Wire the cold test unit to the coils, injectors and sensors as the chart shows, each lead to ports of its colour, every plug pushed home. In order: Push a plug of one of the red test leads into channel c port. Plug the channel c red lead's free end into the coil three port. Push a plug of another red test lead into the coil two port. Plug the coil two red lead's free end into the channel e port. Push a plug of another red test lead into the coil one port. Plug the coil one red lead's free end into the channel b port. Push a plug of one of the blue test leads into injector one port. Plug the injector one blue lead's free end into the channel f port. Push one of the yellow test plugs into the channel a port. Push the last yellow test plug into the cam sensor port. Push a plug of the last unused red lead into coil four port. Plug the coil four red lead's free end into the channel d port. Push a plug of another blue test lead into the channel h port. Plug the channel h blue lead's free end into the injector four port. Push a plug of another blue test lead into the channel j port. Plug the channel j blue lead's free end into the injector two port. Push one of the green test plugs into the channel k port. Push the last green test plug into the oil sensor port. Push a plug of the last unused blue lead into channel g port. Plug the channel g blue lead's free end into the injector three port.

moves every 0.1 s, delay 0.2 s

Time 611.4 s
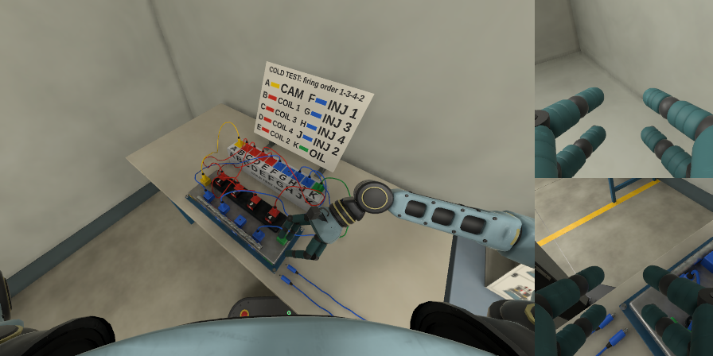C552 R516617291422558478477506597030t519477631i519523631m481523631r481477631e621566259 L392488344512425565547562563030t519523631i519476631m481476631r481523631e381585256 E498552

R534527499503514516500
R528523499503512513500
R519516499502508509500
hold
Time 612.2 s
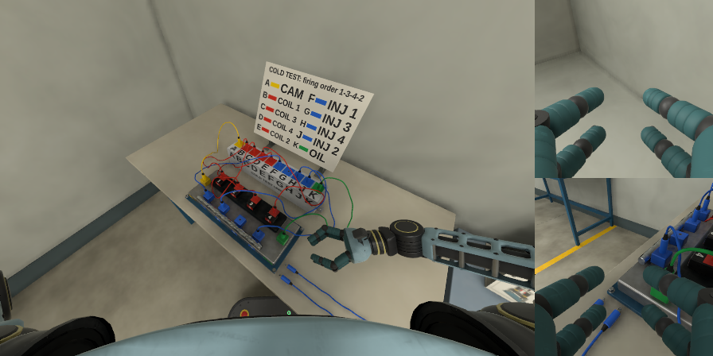C552 R531628291407536499499501600030t519477631i519523631m481523631r481477631e624560250 L392488344512425565547562563030t519523631i519476631m481476631r481523631e381585256 E498552

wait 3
R499499499
hold
hold
R500500499
hold
hold
B501503495
B502509484
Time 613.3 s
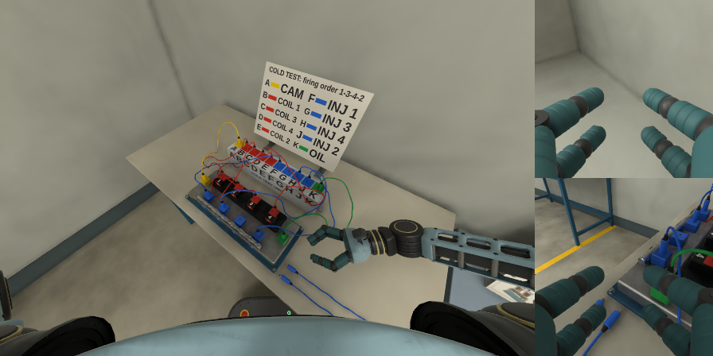C552 R531628291407536499499501600030t519477631i519523631m481523631r481477631e624560250 L392488344512425565547562563030t519523631i519476631m481476631r481523631e381585256 E498552

B504517470
B507525457
B509532446
B510538437
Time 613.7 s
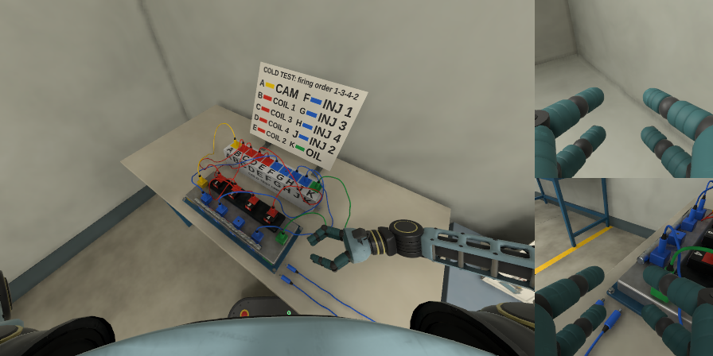C552 R530628291407536499499501600030t519477631i519523631m481523631r481477631e622560248 L392488344512425565547562563030t519523631i519476631m481476631r481523631e378585259 E498552

B512541430
B513543426
B513542426
B512541429
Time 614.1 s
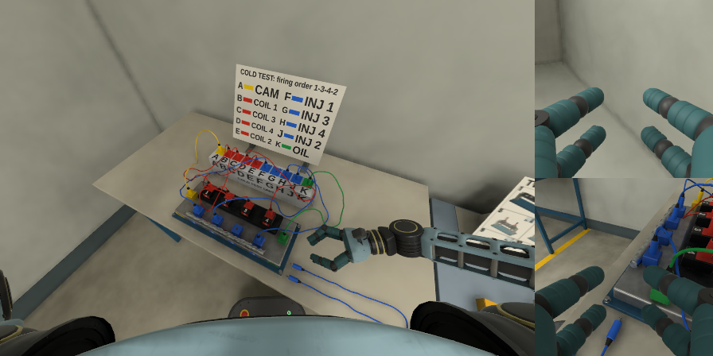C552 R531628291407536499499500600030t519477631i519523631m481523631r481477631e623560247 L392488344512425565547562563030t519523631i519476631m481476631r481523631e379585261 E498552

B511538435
B509533443
B507527454
B505519467
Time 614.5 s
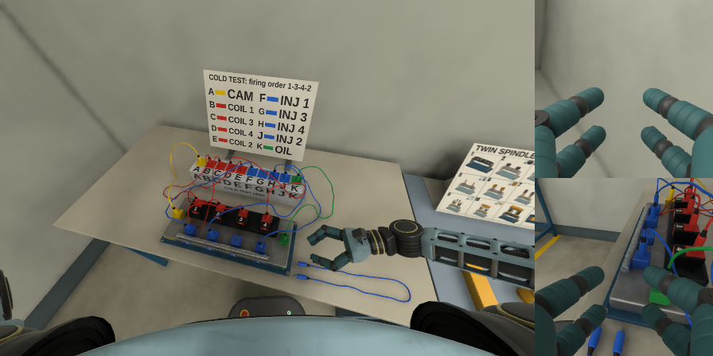C552 R531628291407536499499501600030t519477631i519523631m481523631r481477631e624560248 L392488344512425565547562563030t519523631i519476631m481476631r481523631e380585259 E498552

B503511480
hold
hold
hold
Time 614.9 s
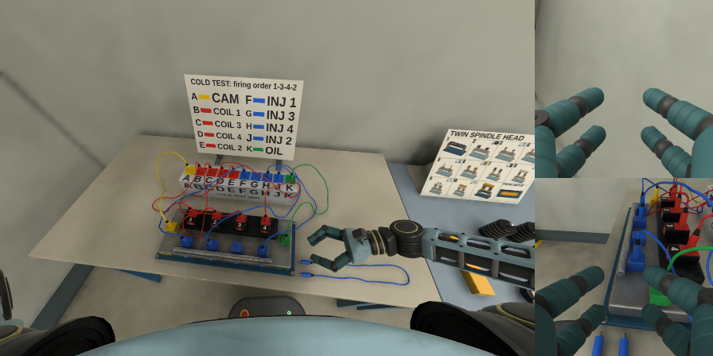C552 R531628291407536499499501600030t519477631i519523631m481523631r481477631e625560250 L393488344512425565547562563030t519523631i519476631m481476631r481523631e381585256 E498552

hold
hold
R497518499500503496500
R495536499500506492500
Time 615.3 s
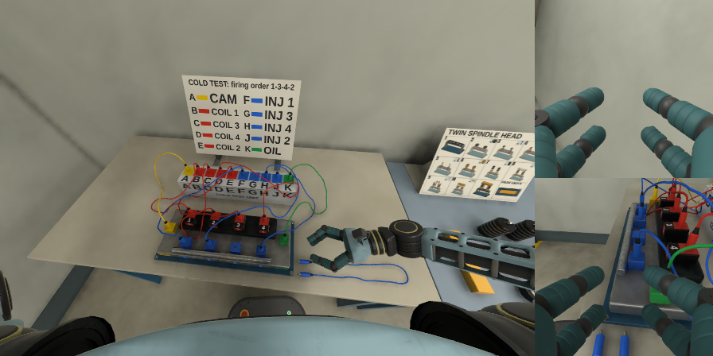C552 R531628291407536499499501600030t519477631i519523631m481523631r481477631e624560250 L392488344512425565547562563030t519523631i519476631m481476631r481523631e380585256 E498552

R493550498500508489500
R493551499500508488500
R495537498500506491500
hold
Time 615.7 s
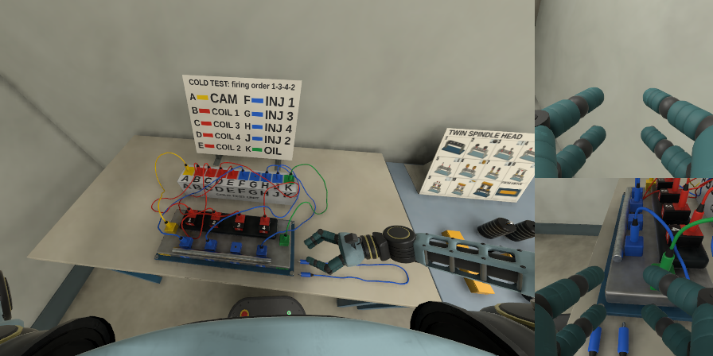C552 R529640291410543504505501600030t519477631i519523631m481523631r481477631e623567252 L392488344512425565547562563030t519523631i519476631m481476631r481523631e381585256 E498552

hold
hold
hold
R503505499501499504500t500505500i500495500m500496500r500505500
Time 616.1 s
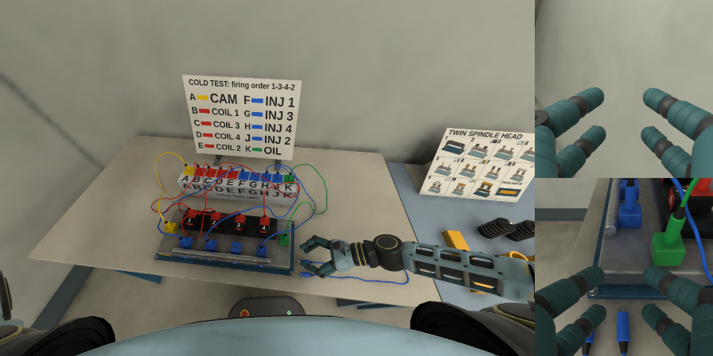C552 R528647291413549508509500600030t519477631i519523631m481523631r481477631e622570252 L392488344512425565547562563030t519523631i519476631m481476631r481523631e381585256 E498552

R506511499501498507500
R508514498501497510500m500496500
R509515498501497511500t500507498i500489497m500489497r500510497e494521494
R507517498t500501500i500499500m500499500r500501500e493522493
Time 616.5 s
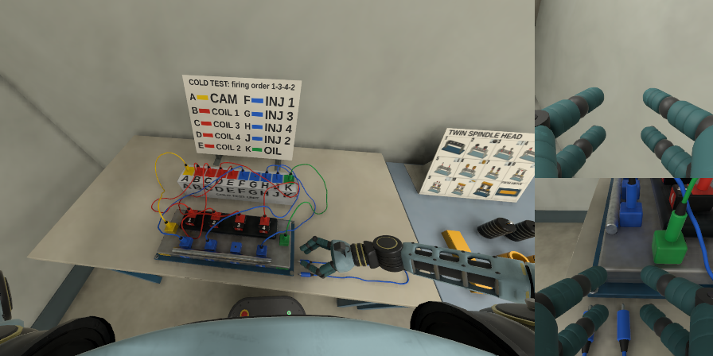C552 R529649291411545507507500600022t519481631i519519631m481520631r481480631e621573252 L392488344512425565547562563030t519523631i519476631m481476631r481523631e381585256 E498552

R505519498t500499500e493521492
R503516498t500497501m500503501e494516494
R502511499
R501506499
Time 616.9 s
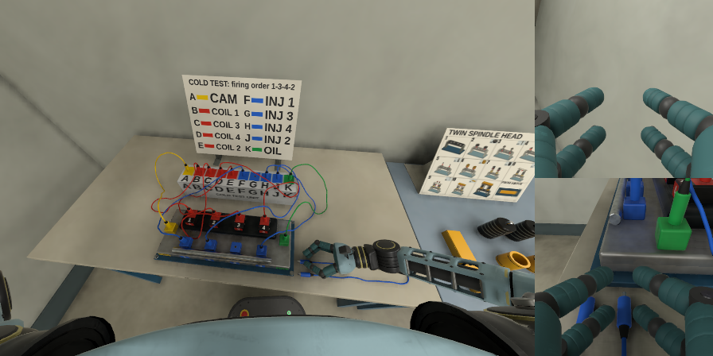C552 R531655290407537505505500600017t519483631i519516631m481517630r481483630e619580250 L392488344512425565547562563030t519523631i519476631m481476631r481523631e381585256 E498552

hold
hold
Rm500501501
hold
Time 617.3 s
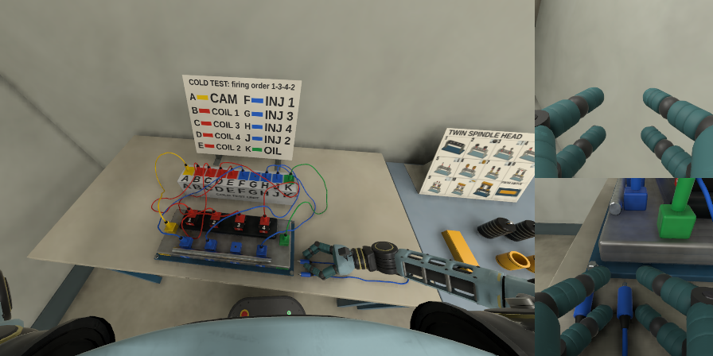C552 R531657290407537505505500600019t519482631i519518631m481518631r481482631e619581250 L392488344512425565547562563030t519523631i519476631m481476631r481523631e381585256 E498552

hold
R500501499r500499501
R499501499
hold
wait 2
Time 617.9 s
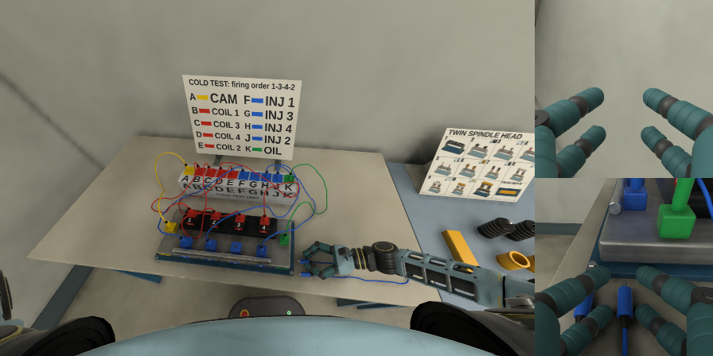C552 R531657290407537505505500600019t519482631i519518631m481518631r481482631e618581249 L392488344512425565547562563030t519523631i519476631m481476631r481523631e381585256 E498552

hold
Rt500505500i500495500m500495500r500505500
hold
Rt500505500i500495500m500495500r500505500
Rt500505500i500495500m500494500r500506500
Rt500505500i500495500m500494500r500506500
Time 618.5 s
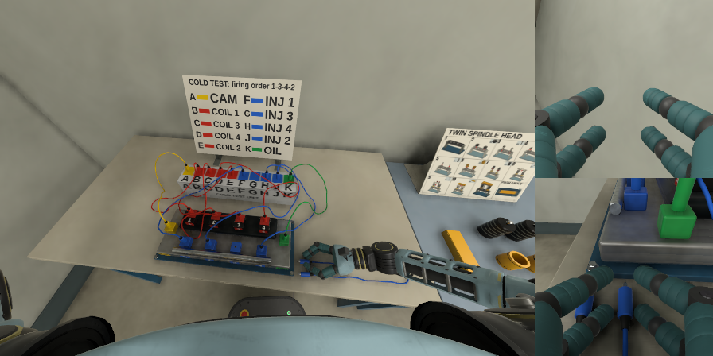C552 R531657290407537505505500600012t519486631i519514631m481515631r481485631e619581250 L392488344512425565547562563030t519523631i519476631m481476631r481523631e381585256 E498552

Rt500505500i500495500m500496500r500504500
R500502500t500505500i500495500m500499499r500501499
Rt500505500i500495500
R500500500t500502499i500497498m500493497r500508497
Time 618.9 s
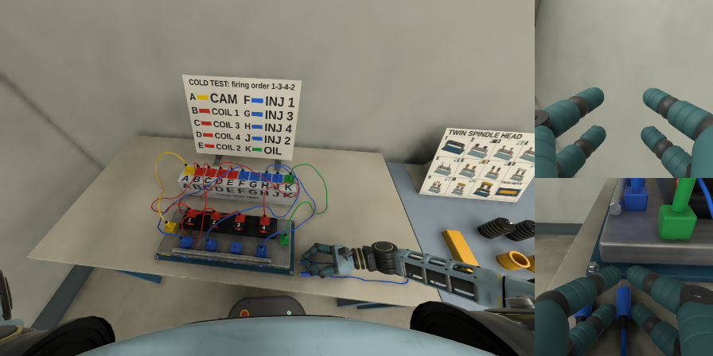C552 R531657290407537505505500600001t519492631i519509631m481513632r481486632e618581250 L392488344512425565547562563030t519523631i519476631m481476631r481523631e381585256 E498552

R500496499t500504497i500492495m500487495r500514495e501499495
R500489499t500508495i500486492m500481492r500520492e503495493
R500480498t500510495i500484492m500479491r500521491e505489493
R500479499e505488495
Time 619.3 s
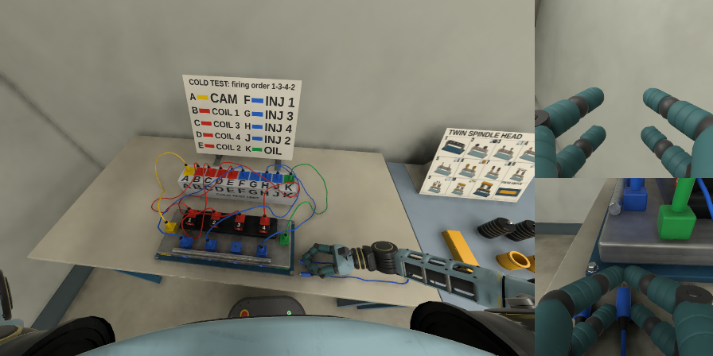C552 R531656290407537505505500600000t519494630i519506630m481512631r481487631e619580248 L392488344512425565547562563030t519523631i519476631m481476631r481523631e381585256 E498552

R500485499
R500493499500500501500
hold
Ri500486492
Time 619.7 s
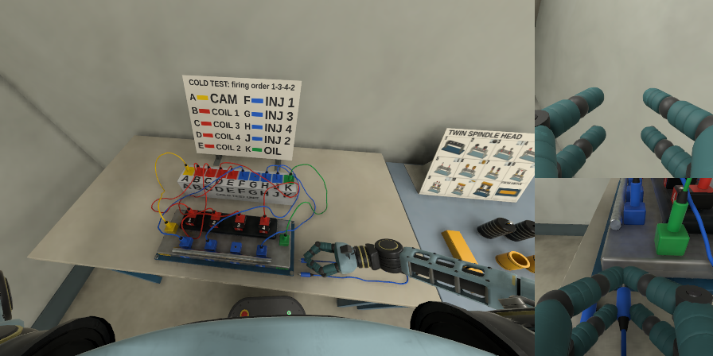C552 R531651290407537505505500600000t519494630i519505630m481512632r481488632e620577247 L392488344512425565547562563030t519523631i519476631m481476631r481523631e381585256 E498552

hold
R501499499
R502492503502500498500
R504483508503500496500
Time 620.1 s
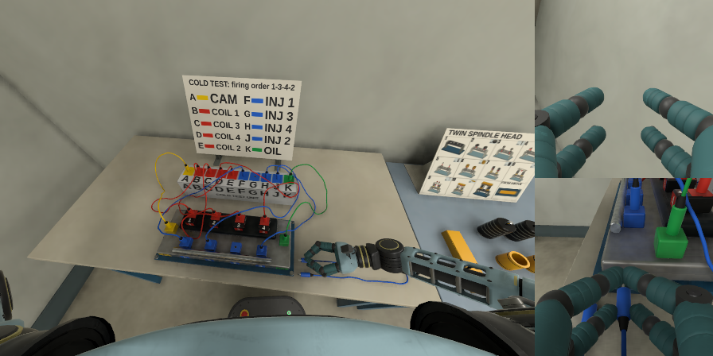C552 R531650290407537505505500600000t519494630i519505630m481512632r481488632e620577247 L392488344512425565547562563030t519523631i519476631m481476631r481523631e381585256 E498552

R507475517506499493500
R511472525509498489500
R513471533512497486500
R512471538513497483500
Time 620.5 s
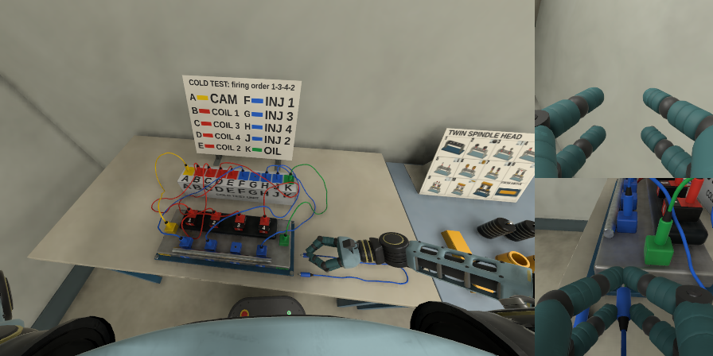C552 R533644295410543506504494600000t519494630i519505630m481512632r481488632e622570248 L392488344512425565547562563030t519523631i519476631m481476631r481523631e381585256 E498552

R509472539514496482500
R506473539514495481500
R502473539513494481500
R499473538513494480500
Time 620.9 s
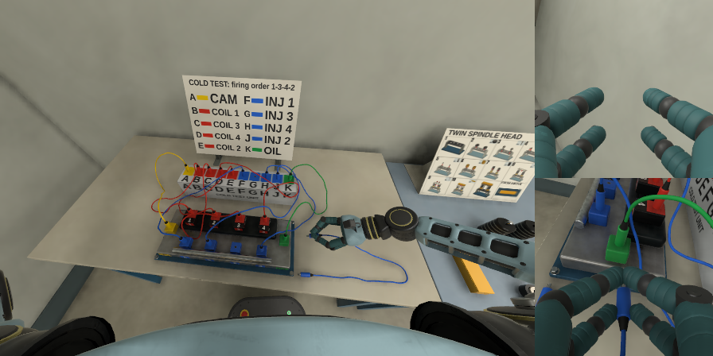C552 R537635308420560510496479598000t519494630i519505630m481512632r481488632e623564251 L392488344512425565547562563030t519523631i519476631m481476631r481523631e381585256 E498552

R496473538512494480500
R492474537512494480500
R488473536512493480500
R484473535511493479500
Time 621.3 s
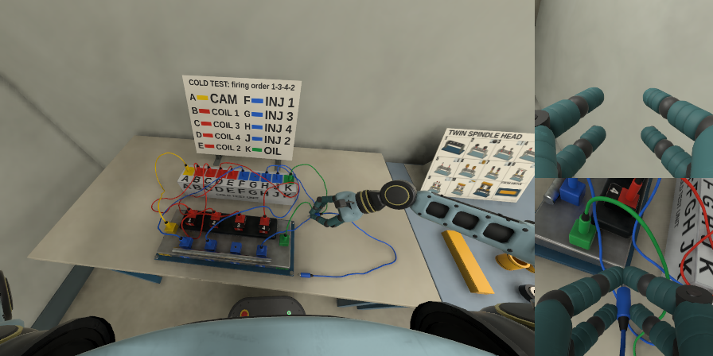C552 R536626321435575513482468593000t519494630i519505630m481512632r481487632e621569257 L392488344512425565547562563030t519523631i519476631m481476631r481523631e381585256 E498552

R480473533510492479500
R477473532509492479500
R473473531508491479500
R469474529508490479500
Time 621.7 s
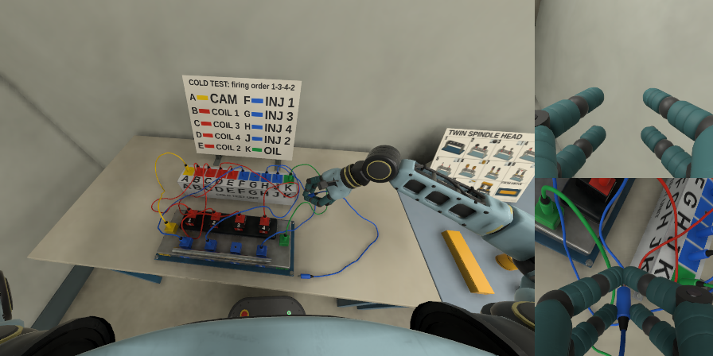C552 R531618333453586517465464587000t519494630i519505630m481512632r481487632e613577272 L392488344512425565547562563030t519523631i519476631m481476631r481523631e381585256 E498552

R464474528507489478500
R460475526506489478500
R456477525505489478500
R453481524504489478500
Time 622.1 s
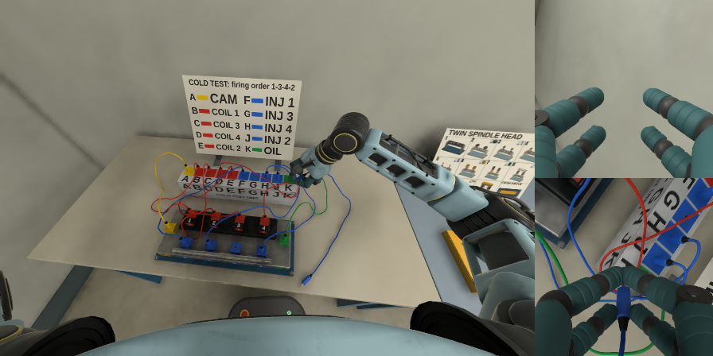C552 R520609343473594520447468579000t519494630i519505630m481512632r481487632e596578291 L392488344512425565547562563030t519523631i519476631m481476631r481523631e381585256 E498552

R449488523503488478500
R446494521503488479500
R444501520502488479500
R445507518501489480500
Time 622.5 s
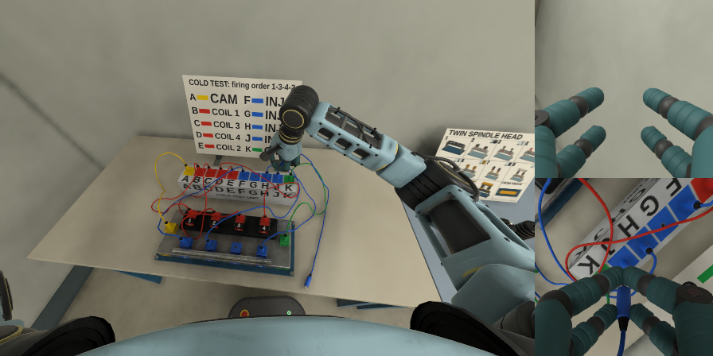C552 R502604353498598521429483569000t519494630i519505630m481512632r481487632e572571306 L392488344512425565547562563030t519523631i519476631m481476631r481523631e381585255 E498552

R452518514501490483500
R461528510501492487500
R475534506501495492500
R487534502
